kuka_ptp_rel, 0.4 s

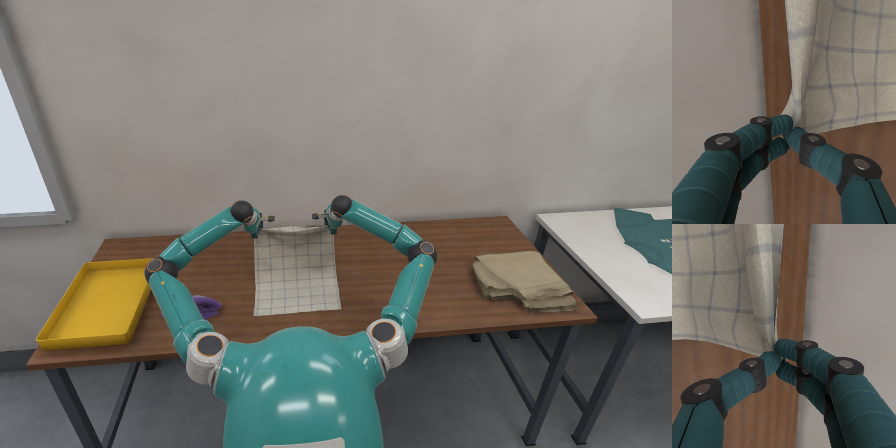R joints 129 65 -63 94 70 -80 52, 689 -136 1032, 72 11 -69, 68 9 73, 0, tips 0 -12 144, 12 0 146, -12 0 146. L joints 129 64 -61 95 -112 81 -127, 686 131 1035, 72 -11 -68, -68 9 -73, 0, tips 0 10 145, 12 -1 146, -12 -3 147. Torso joints 295. Base. Camera -706 -11 1877, 85 -9 -52, -11 -99 0

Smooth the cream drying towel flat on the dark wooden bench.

R: PTP_REL {A1 -1.55, A2 -5.46, A3 -2.06, A4 -9.39, A5 -1.98, A6 1.03, A7 -1.27}
L: PTP_REL {A1 -1.07, A2 -5.45, A3 -2.65, A4 -9.50, A5 -1.92, A6 -1.05, A7 -1.51}
SET_torso({t1 -0.8})
